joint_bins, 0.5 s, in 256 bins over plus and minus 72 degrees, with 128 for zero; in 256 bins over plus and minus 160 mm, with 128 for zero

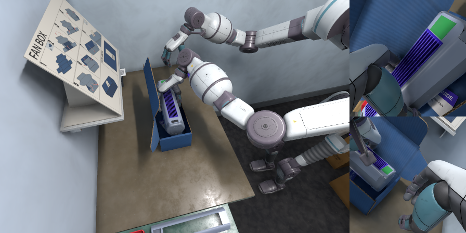R joints 49 45 -4 103 55 -79 -4, 745 -419 210, 8 3 -100, 94 32 9, 34, tips 21 31 153, 30 85 154, 6 86 154. L joints 90 -2 -75 71 20 -101 59, 803 -167 134, -3 38 -93, -100 -9 0, 80, tips 21 -9 153, 30 -108 155, 6 -111 155. Torso joints 475. Base. Camera 840 462 846, -6 -61 -79, -99 13 -3

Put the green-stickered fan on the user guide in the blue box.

128 128 128 128 128 128 128 72 128 128 128 128 128 128 128 128 128 131 128 111 122 139 139 140 141 128 128 128 128 128 128 128 128 128 127 128 128 128
